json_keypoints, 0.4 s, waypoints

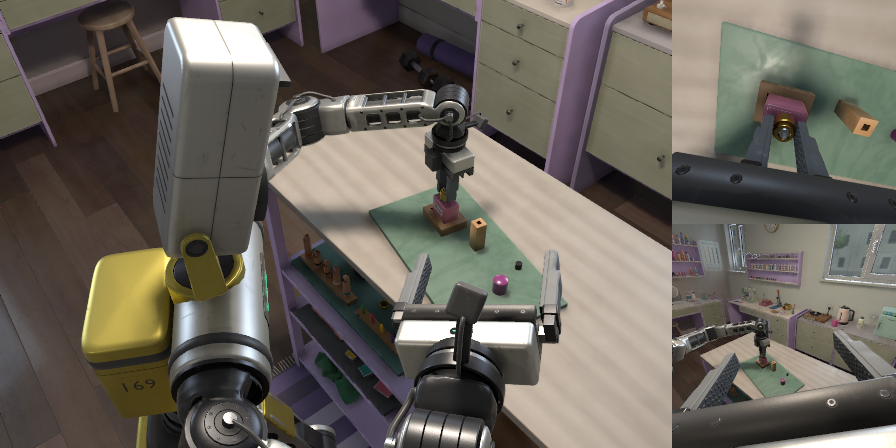R 342 -201 536, 42 90 -9, 89 -38 25, 110. L 474 397 98, 0 0 -100, 29 -96 0, 25. Base. Camera 183 -608 1008, 4 72 -69, 99 -13 -8
{"right": {"points": [291.9, -309.9, 547.0, 284.2, -176.4, 519.7, 399.7, -226.4, 552.4]}, "left": {"points": [474.2, 397.5, 217.6, 480.6, 375.8, 97.6, 467.5, 418.6, 97.5]}, "base": [0.0, 0.0, 0.000]}

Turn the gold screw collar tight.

{"right": {"points": [292.3, -309.8, 547.0, 284.6, -176.3, 519.7, 400.1, -226.3, 552.4]}, "left": {"points": [474.2, 397.3, 216.5, 463.2, 382.1, 96.5, 484.6, 412.2, 96.5]}}
